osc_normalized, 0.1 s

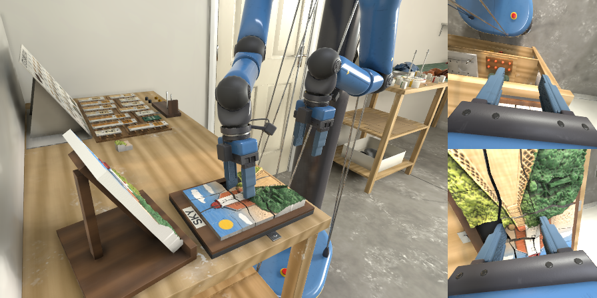R 457 262 41, -1 24 -97, -3 97 24, 59. L 219 236 91, 0 0 -100, 0 100 0, 60. Base. Camera 793 708 416, -48 -76 -44, -86 51 5

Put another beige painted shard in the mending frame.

[-0.001, -0.017, 0.001, 0.000, 0.000, 0.000, -0.25, 0.000, 0.000, 0.000, 0.000, 0.000, 0.000, -0.27, 0.000, 0.000, 0.000]
